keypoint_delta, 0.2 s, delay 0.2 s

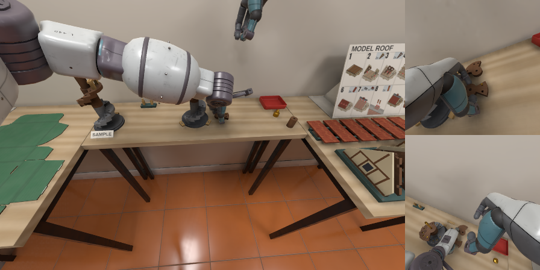R 124 127 542, -25 95 -17, -8 16 98, 26, tips 24 26 134, 25 90 136, 9 55 93. L 75 432 520, 14 99 6, 25 2 -97, 18, tips 24 -31 133, 26 -86 136, 9 -55 92. Base. Camera 432, 0 73 68, 100 0 0

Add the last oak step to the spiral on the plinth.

R500500501500500495500501504t500500500i500500500m500500500 L500503501495499514503500485t500497499i501508497m500500495
